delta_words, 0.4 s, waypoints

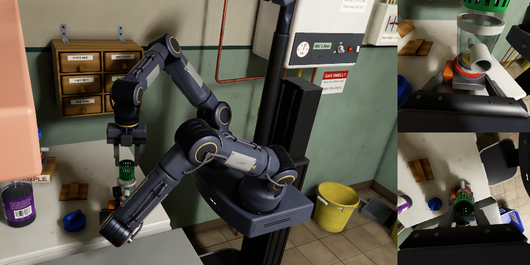R -162 570 905, 0 100 0, 99 0 15, 45. L -172 746 886, -11 47 88, 99 0 12, 93. Base. Camera 765, 4 44 89, 100 -10 0

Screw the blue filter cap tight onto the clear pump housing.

R left 1 down 24 close 2 L down 1 tipnear 1 close 10 B500500500
